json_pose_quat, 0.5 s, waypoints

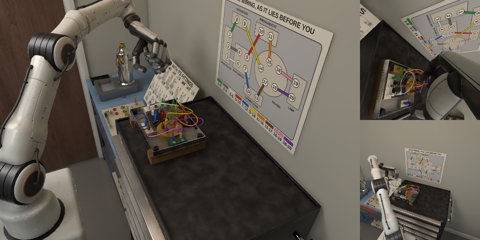R 554 306 206, -32 -48 -81, 83 -55 0, 15, tips 24 41 155, 24 92 157, 9 63 104, -14 57 94, -30 56 84. Base. Camera 238 -651 740, 34 72 -60, 91 -42 0
{"arm": {"position": [0.554, 0.306, 0.206], "rotation": [0.144, 0.839, 0.450, -0.269], "gripper": 0.015, "thumb": [0.024, 0.041, 0.155], "index": [0.024, 0.092, 0.157], "middle": [0.009, 0.063, 0.104], "ring": [-0.014, 0.057, 0.094], "little": [-0.030, 0.056, 0.084]}, "base": [0.000, 0.000, 0.000]}

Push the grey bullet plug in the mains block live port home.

{"arm": {"position": [0.539, 0.334, 0.247], "rotation": [0.173, 0.784, 0.542, -0.250], "gripper": 0.032, "thumb": [0.023, 0.029, 0.160], "index": [0.022, 0.104, 0.162], "middle": [0.009, 0.062, 0.106], "little": [-0.030, 0.055, 0.085]}}
